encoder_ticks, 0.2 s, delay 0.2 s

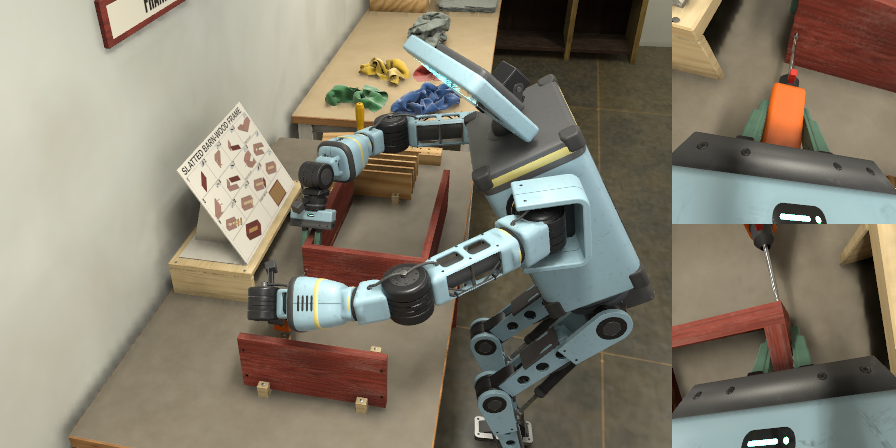R joints 114 7 -87 66 94 -67 -25, 604 66 94, 7 41 -91, 99 -16 0, 19. L joints 109 37 -89 46 -43 82 -97, 631 251 73, -11 -75 -65, -99 14 0, 42. Torso joints 368. Base. Camera 362 1471 1117, 10 -83 -55, -99 -10 -3
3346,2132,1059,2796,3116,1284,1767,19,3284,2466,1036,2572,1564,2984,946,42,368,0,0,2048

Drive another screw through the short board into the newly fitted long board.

3348,2115,1058,2782,3114,1286,1769,1,3280,2462,1038,2593,1566,2968,945,32,369,0,0,2048
